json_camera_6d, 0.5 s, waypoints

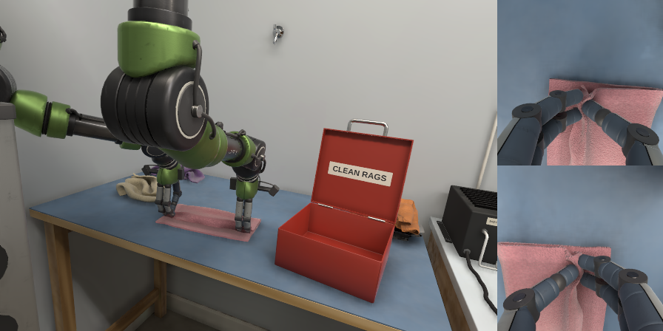R -12 165 827, -7 96 25, -15 24 -96, 0, tips 0 -11 146, 12 6 147, -12 6 147. L -233 132 888, -7 96 25, 29 -22 93, 0, tips 0 11 145, 12 -5 146, -12 -4 146. Base. Camera 397, 7 -97 -25
{"right": {"position": [-0.012, 0.165, 0.827], "rotation": [0.986, 0.108, -0.129, -0.152, 0.239, -0.959], "gripper": 0.000, "thumb": [0.000, -0.011, 0.146], "index": [0.012, 0.006, 0.147], "middle": [-0.012, 0.006, 0.147]}, "left": {"position": [-0.233, 0.132, 0.888], "rotation": [-0.954, -0.141, 0.266, 0.292, -0.222, 0.930], "gripper": 0.000, "thumb": [0.000, 0.011, 0.145], "index": [0.012, -0.005, 0.146], "middle": [-0.012, -0.004, 0.146]}, "base": [0.000, 0.000, 0.000]}

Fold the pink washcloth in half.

{"right": {"position": [-0.015, 0.151, 0.809], "rotation": [0.986, 0.108, -0.129, -0.152, 0.240, -0.959], "gripper": 0.000, "thumb": [0.000, 0.016, 0.130], "index": [0.012, -0.015, 0.136], "middle": [-0.012, -0.016, 0.135]}, "left": {"position": [-0.235, 0.118, 0.870], "rotation": [-0.954, -0.142, 0.265, 0.292, -0.221, 0.931], "gripper": 0.001, "thumb": [0.000, -0.014, 0.131], "index": [0.012, 0.014, 0.136], "middle": [-0.012, 0.015, 0.136]}, "base": [0.000, 0.001, 0.000]}
